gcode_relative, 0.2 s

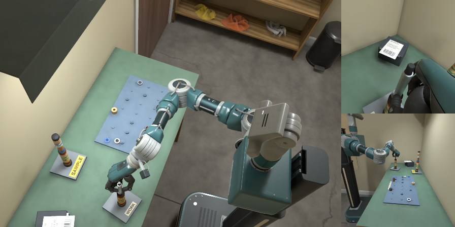R 486 130 174, -14 38 -91, 94 34 0, 3, tips 19 34 105, 18 59 107, 6 45 63, -10 43 56, -22 42 51. Camera 335 460 1332, 3 -52 -85, -97 -22 10

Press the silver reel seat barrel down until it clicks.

G91 G1 X-0.2 Y0.1 Z-9.1 A0.0 B0.0 C0.0 S0.0
